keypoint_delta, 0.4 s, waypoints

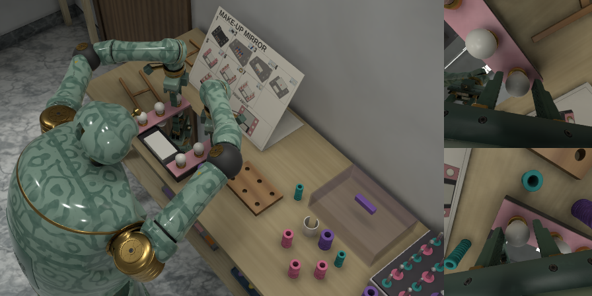R -15 1372 1098, 1 100 0, -21 0 -98, 46. L -153 1370 1272, -1 100 0, 21 0 98, 46. Base. Camera 1438, 0 79 61, 100 0 0

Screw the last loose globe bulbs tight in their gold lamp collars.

R495456490503500516497500485 L489456497503500517496500484 B500500500
